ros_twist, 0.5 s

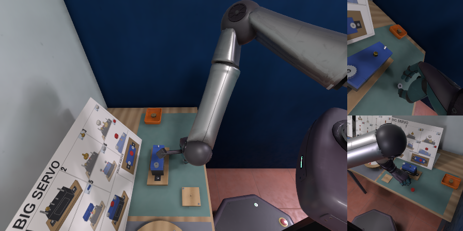R 452 75 35, 0 -1 -100, 66 -75 1, 26, tips 16 26 124, 24 67 125, 7 67 125, -10 40 66, -21 39 60. Base. Camera 257 384 616, 46 -57 -69, -79 -61 -3

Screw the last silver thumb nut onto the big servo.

twist: {linear: {x: -0.001, y: 0.000, z: -0.028}, angular: {x: 0.00, y: 0.00, z: 0.00}}
gripper: {position: 0.026}
thumb: {thumb_x: 0.000, thumb_y: 0.000, thumb_z: 0.000}
index: {index_x: 0.000, index_y: 0.000, index_z: 0.000}
middle: {middle_x: 0.000, middle_y: 0.000, middle_z: 0.000}
ring: {ring_x: 0.000, ring_y: 0.000, ring_z: 0.000}
little: {little_x: 0.000, little_y: 0.000, little_z: 0.000}
cmd_vel: {linear: {x: 0.000, y: 0.000}, angular: {z: 0.000}}
